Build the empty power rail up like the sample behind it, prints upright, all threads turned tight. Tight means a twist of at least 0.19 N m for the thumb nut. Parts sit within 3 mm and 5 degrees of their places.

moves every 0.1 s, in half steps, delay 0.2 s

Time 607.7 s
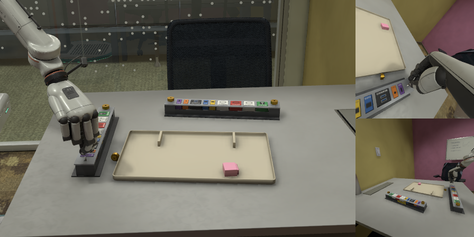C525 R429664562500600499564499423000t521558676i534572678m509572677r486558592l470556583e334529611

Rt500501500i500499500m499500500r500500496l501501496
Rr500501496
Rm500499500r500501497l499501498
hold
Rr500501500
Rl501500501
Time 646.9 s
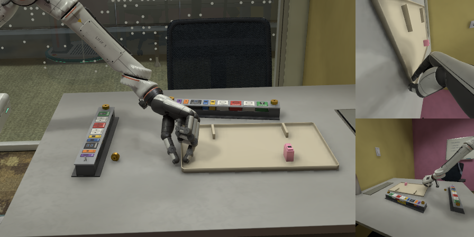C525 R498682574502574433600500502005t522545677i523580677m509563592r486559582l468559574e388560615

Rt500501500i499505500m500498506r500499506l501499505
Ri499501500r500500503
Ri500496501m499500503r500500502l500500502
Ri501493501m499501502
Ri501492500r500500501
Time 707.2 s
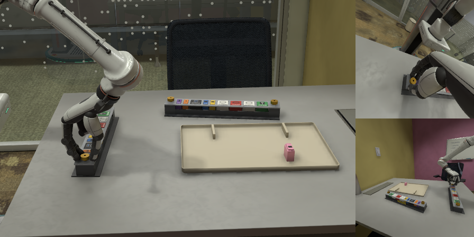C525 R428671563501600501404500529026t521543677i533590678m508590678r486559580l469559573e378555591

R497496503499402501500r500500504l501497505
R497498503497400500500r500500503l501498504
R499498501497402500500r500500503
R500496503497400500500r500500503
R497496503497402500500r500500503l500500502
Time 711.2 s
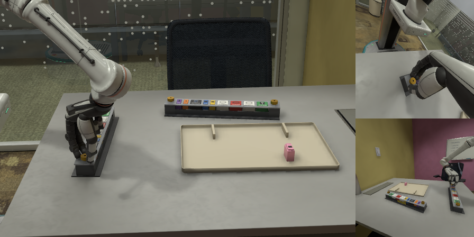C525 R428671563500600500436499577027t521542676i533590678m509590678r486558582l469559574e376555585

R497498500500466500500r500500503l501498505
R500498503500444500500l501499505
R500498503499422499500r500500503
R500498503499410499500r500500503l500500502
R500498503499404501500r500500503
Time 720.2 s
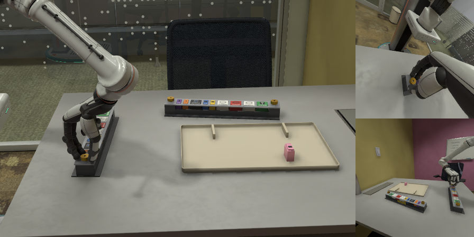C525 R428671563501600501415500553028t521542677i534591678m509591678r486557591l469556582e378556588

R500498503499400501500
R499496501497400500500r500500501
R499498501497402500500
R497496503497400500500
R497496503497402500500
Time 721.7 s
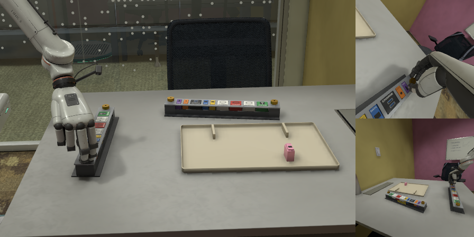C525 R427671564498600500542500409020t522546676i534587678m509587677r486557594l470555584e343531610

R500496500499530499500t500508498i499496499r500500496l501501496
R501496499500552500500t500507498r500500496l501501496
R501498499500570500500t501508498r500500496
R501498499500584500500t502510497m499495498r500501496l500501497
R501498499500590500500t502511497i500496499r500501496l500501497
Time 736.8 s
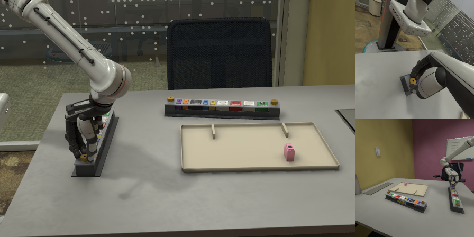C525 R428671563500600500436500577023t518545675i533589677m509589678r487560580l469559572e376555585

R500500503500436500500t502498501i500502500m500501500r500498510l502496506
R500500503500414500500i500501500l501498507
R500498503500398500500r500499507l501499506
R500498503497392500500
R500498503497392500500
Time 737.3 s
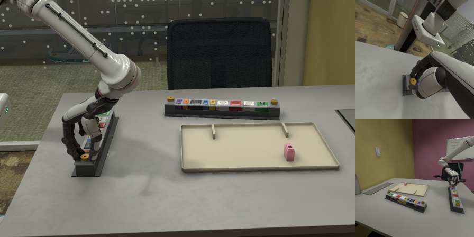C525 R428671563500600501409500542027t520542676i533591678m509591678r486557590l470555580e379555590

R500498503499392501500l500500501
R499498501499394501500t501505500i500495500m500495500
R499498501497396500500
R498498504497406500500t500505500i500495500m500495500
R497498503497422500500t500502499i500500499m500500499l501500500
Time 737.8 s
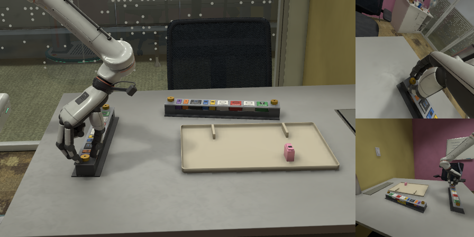C525 R428671563500600501417500444025t521543677i534590678m509590678r486557594l469556584e372545605

R497500503499448499500t500506498i499498499m500498498r500500497l501500497
R497500503499478499500t500511496i499496498m500496497r500500496l501501496
Rr500500496
Rt499510497i499494498m500495498r500500496l501501496
R499498499500500500500r500500496
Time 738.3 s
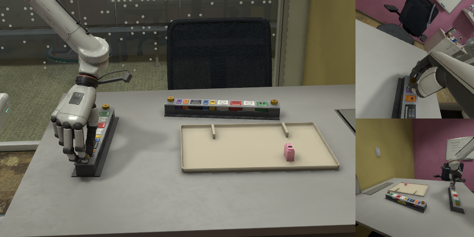C525 R428672564499600500463500407017t523548676i533586677m509586677r486557591l470556582e360538610

Rm500495499r500501496l501501497
Rr500501496l500501497
Rr500501496l500501497
Rt499512497i499494499m500495498r500501496l500501497
Rt500517495i499492498m500493497l500501497
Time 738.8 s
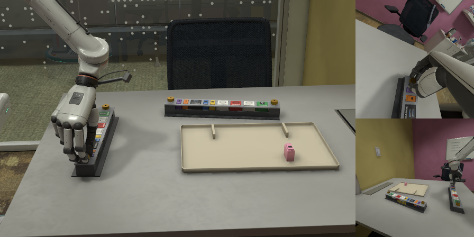C525 R428672564499600500463500407016t523548676i533585677m509585677r486558585l470558576e360538610

R499498501500502500500m500492497r499501497
R500498500500516500500t500518494i499491497m500491497r499502498l500501499
R499498499500532500500i499490497
R499498499500542500500
R499498499500548500500
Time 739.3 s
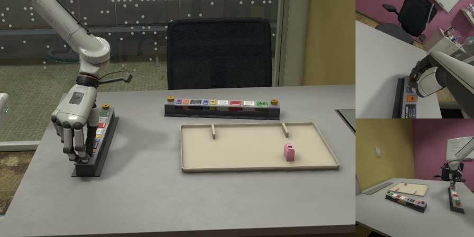C525 R428671564499600500458500409015t522549676i533585677m509585677r486559580l469559573e362538610

R497498500500552500500
R497498500500550500500t505518495i498493498r500501499
R497498500501544501500
R497498500503538500500t509518495m499489496
R499498501501532499500
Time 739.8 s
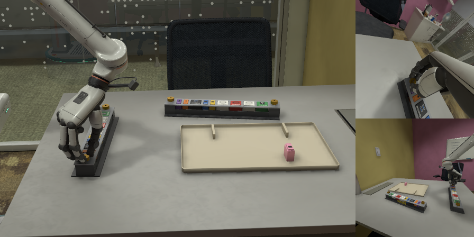C525 R428671563499600499423499436014t516549675i534583677m509586678r486560580l469560572e371544606

R499498501500526500500t511518495i498493497m499488495
R499498501500514500500
hold
Rt512518495
hold
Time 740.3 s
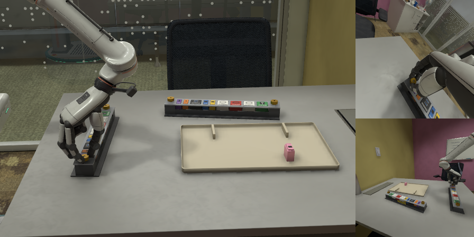C525 R428671563499600500409499458014t516550676i534583677m509587678r486561580l469560572e375548603

Rt513518494
hold
Rt514518494
hold
hold
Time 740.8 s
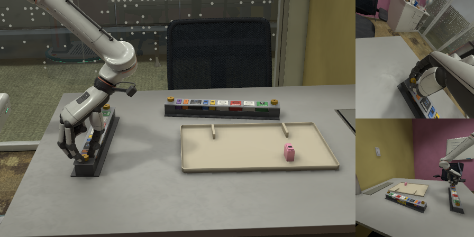C525 R428671564499600500410499457014t517549676i534583677m509587678r486561580l469560572e374548603

R497498500500518500500
R496498501500532500500
R496498501500536500500t513518494i497491497
R496498501501534499500
R497498500501522499500
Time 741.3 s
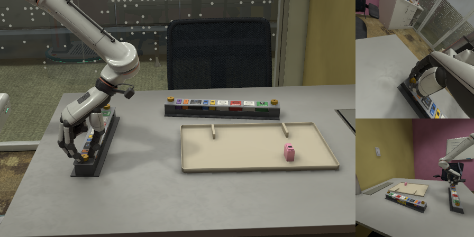C525 R428671564499600500404499471014t519549676i534583677m509587678r486561580l469560572e376549602

hold
Rt508519494m499486494
Rt501515495i498492497m499486494
hold
hold
Rt499515495
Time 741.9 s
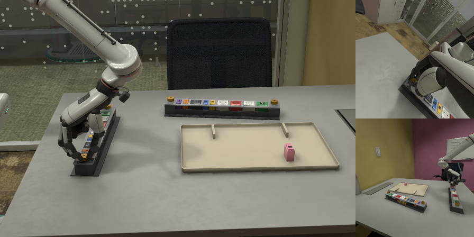C525 R428672563499600500401500483011t529552675i533581677m508586678r486561580l469560572e377551599

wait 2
Rt498515496
R497498503500502500500
R497498503500514500500
R497498506500528500500t497516495i499494498
R497498506500534500500
R497498506500534500500
R497498506500522500500
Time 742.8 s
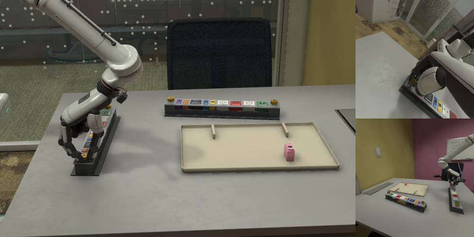C525 R427671564500600500400500493011t526551676i533581676m508586678r486561580l469560572e378552598

hold
hold
hold
hold
Rt501517494i499496499m500484493
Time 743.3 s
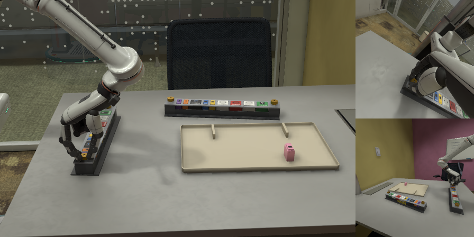C525 R427671564500600500400500508012t523550676i533580676m509588678r486561580l469560572e378553596

R500500503500502500500
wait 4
Rt500509498i499499500m499492497
Rt500501500i500501500m500499500
Rt500499500m500501500
Rt500499500i500502500m500501500
R497500500t500498500i500502500m500502500
Rt500498500i500503500m500503500
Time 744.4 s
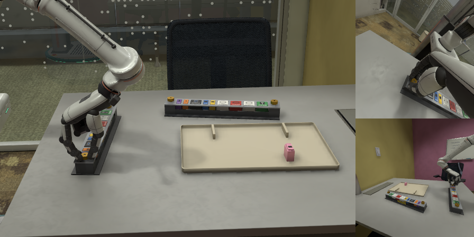C525 R428671564499600500400499509016t523548677i533581677m509589679r486561580l469560572e378553596

Rt500492499i500510500m500507499r500500504l501497503
Rt499491500i500509501m500507499r500498505l500498504
Ri500507501m500503499r500497510l501497508
Rt499498500m500498500l500499505
Rr500500505
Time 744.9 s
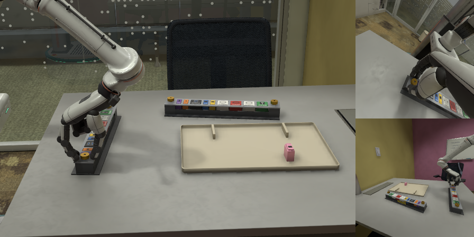C525 R427672564499600500400499509033t522540676i533591677m509596678r486559584l469557576e378553596

Ri500501500r500500503l500500502
Rt500501500r500500503l501500502
Rl501500502
Rr500499502l501500502
R497488500t500493500i500507500m500506500l500500502
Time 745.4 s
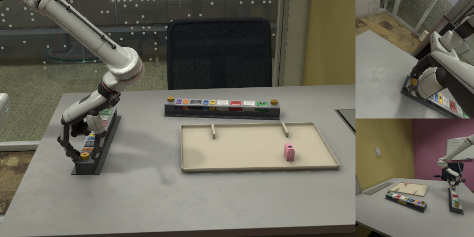C525 R427672564499600500400499509032t522540676i533593678m509594678r486558593l469556582e378553596

R497474500t500487500i500513500m500512500r500500501l500499502
R499456501500496500500t500483500i500517500m500516500
R499440501500488500500t500482500i500517500m500517500
R499428501500476500500t500482500i500517500m500517500
R497424500500466500500t500482500i500517500m500517500
R500424500500460500500t500483500i500517500m500517500
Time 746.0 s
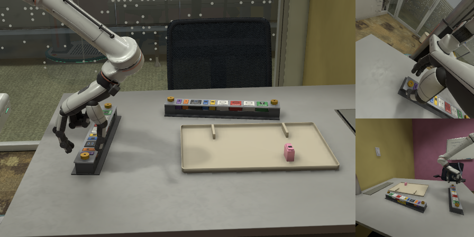C525 R427663564500600500400500505067t522522676i533611678m509611678r486557594l469555585e375549598

R500428500499462501500t500483500i500516500m500517500
R499440501499470501500t500486501i500517500m499517500
R497452500499480501500t500485499i500515499m499516500
R497468500499488501500t500490498m500510500
hold
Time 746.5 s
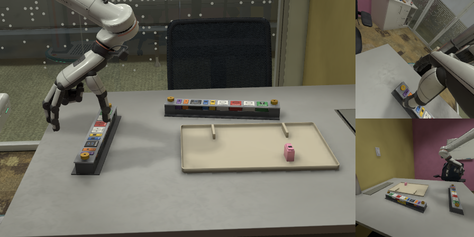C525 R427643564500600500404500472124t521494677i533640678m509639678r486557594l469555585e365541604

R499496501
hold
hold
R499500499
hold
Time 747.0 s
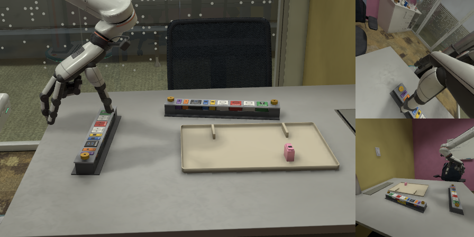C525 R427639565500600500405500467136t521484675i533649677m509649678r486557594l469555585e363540605

hold
hold
hold
hold
hold
hold
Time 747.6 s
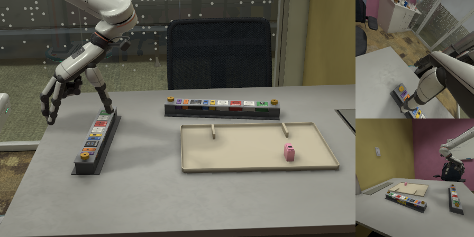C525 R427639564500600500405499467136t521484675i533649677m509649678r486557594l469555585e363540605

hold
hold
hold
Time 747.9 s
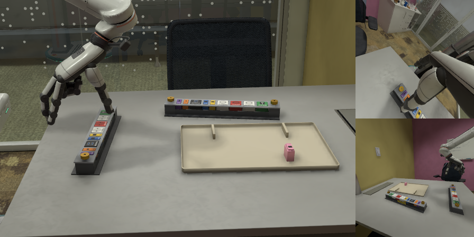C525 R427639564500600500405499467136t521484675i533649677m509649678r486557594l469555585e363540605

hold
hold
hold
hold
hold
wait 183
done
